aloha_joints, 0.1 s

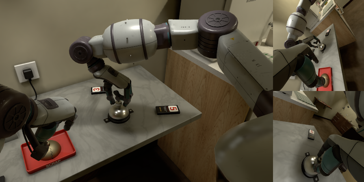R joints -37 141 65 82 115 -114 -165, 741 -309 77, 0 0 -100, -91 -42 0, 17, tips 22 32 153, 23 84 154, 9 54 93. L joints 106 38 -49 119 78 -79 -13, 671 6 187, 32 -1 -95, -15 99 -6, 38, tips 22 -18 153, 22 -99 155, 8 -54 93. Torso joints 288. Camera 243 200 640, 51 -64 -58, -77 -64 2
[1.851, 0.655, -0.860, 2.085, 1.365, -1.385, -0.231, 0.32, 0.022, -0.018, 0.153, 0.022, -0.099, 0.155, 0.008, -0.054, 0.093, -0.641, 2.464, 1.132, 1.433, 2.006, -1.998, -2.879, 0.14, 0.022, 0.032, 0.153, 0.023, 0.084, 0.154, 0.009, 0.054, 0.093, 0.288]

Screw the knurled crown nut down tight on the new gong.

[1.851, 0.655, -0.861, 2.085, 1.365, -1.385, -0.231, 0.32, 0.022, -0.018, 0.153, 0.022, -0.099, 0.155, 0.008, -0.054, 0.093, -0.640, 2.464, 1.131, 1.438, 2.004, -1.992, -2.864, 0.10, 0.021, 0.036, 0.153, 0.023, 0.081, 0.154, 0.009, 0.055, 0.093, 0.288]
